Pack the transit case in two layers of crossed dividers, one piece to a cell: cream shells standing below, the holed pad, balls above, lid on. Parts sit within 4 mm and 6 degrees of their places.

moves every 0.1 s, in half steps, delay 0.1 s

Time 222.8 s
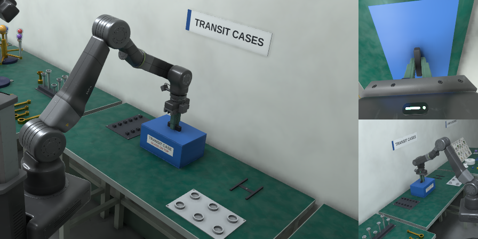C527 R516702643500600500565500576014e451593600

R498498499500500500517
hold
hold
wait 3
R496498499
R496482499
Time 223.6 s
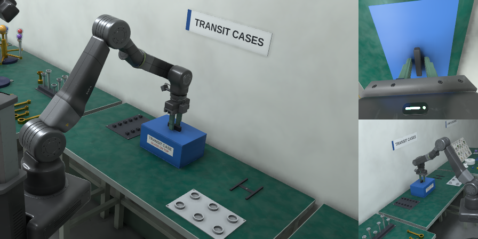C527 R516702643500600500565500576031e451593600

R497460497
R498438499
R498422499
R498420499
R497430497
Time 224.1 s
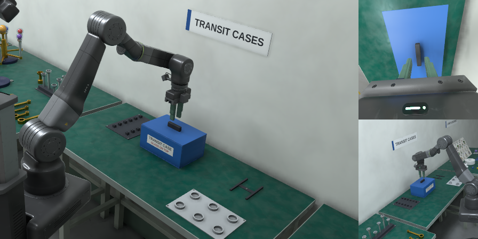C527 R516688643500600500565500576031e447590597

R498446499
R497462500
R498480499
R498492499
hold
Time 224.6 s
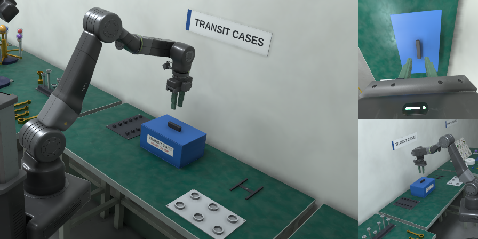C527 R516677643500600500565500576031e444587594

hold
hold
hold
hold
hold
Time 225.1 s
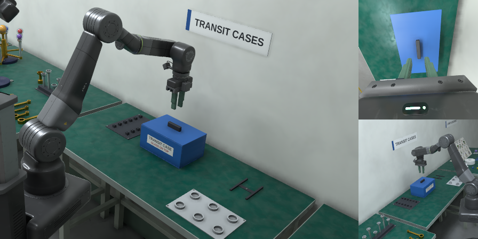C527 R516678643500600500565500576031e444587594

hold
hold
hold
hold
hold
